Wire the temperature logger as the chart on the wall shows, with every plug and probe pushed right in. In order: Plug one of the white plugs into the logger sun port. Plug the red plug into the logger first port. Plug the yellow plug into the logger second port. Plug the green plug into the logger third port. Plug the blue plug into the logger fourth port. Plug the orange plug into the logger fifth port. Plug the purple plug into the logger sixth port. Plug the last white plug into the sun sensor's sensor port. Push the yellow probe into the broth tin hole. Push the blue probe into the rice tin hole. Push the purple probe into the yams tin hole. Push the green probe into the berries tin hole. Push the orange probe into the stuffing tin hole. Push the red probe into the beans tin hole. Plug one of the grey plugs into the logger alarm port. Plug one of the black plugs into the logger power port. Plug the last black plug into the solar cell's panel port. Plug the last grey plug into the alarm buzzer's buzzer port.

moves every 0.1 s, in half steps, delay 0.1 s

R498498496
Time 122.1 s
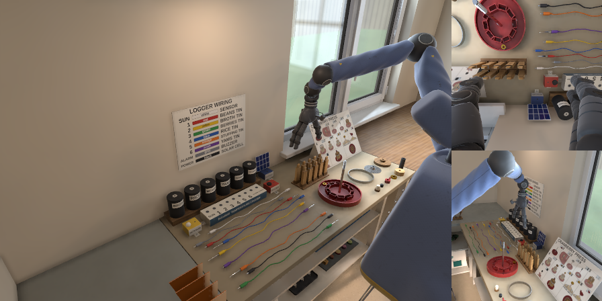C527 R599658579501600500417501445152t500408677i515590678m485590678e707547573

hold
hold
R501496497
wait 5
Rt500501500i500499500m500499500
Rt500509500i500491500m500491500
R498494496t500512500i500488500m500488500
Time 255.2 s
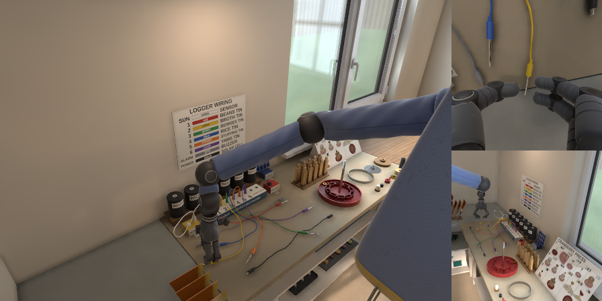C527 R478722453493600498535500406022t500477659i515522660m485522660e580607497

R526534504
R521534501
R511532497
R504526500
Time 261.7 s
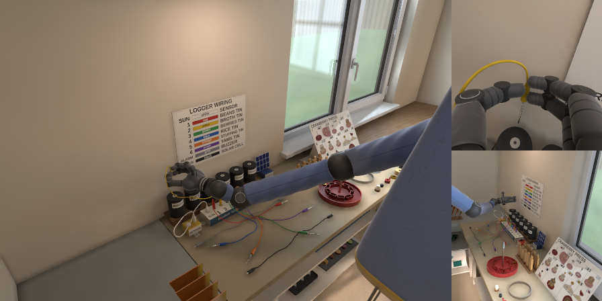C527 R433670524416498554554487583001t500486659i515510660m485510661e612647492

R508542491e497516482
R503536495e494514480
R498524496e490508485
R496516500e488502488
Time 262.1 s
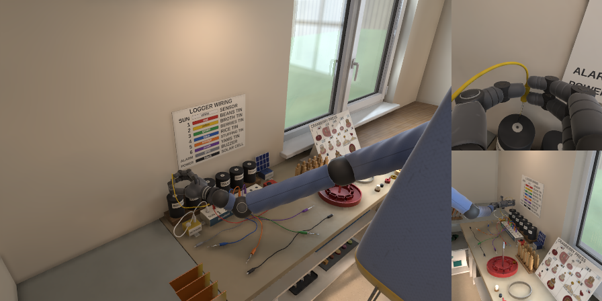C527 R435679523416497554554486583001t500486659i515510660m485510661e611650488

R493508500
R495506501
R496506500
R496506500
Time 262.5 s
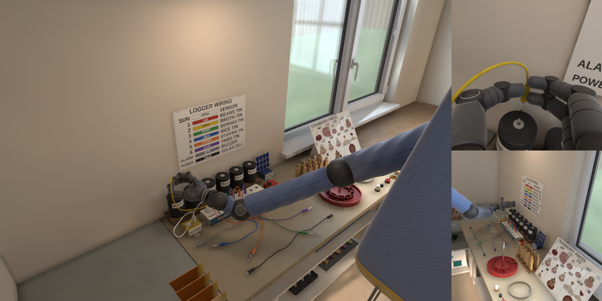C527 R433682524416497554554486583001t500486659i515510660m485510661e610650487

R498508499
R500512496
R500520496
R500528496
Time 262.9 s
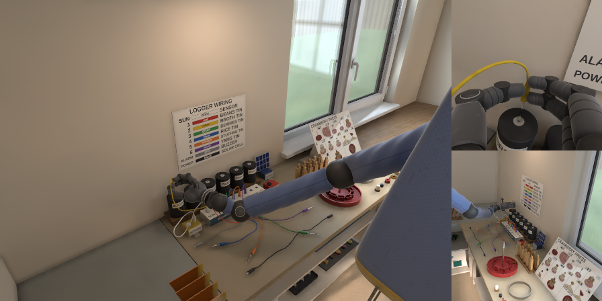C527 R433684524416497554554486583001t500486659i515510660m485510661e609651485

R500534496e487508483
R500536496e485508482
R501536498t500515490i500488493m500486492e486508480
R502538497t500517489i500487492m500484491
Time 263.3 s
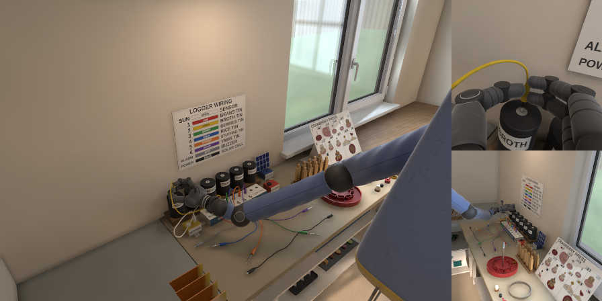C527 R433691524416497554554486583001t500486659i515510660m485511661e607653482

R499526497t500519487i500485491m500483490
R499516497
R502508497
R502508497
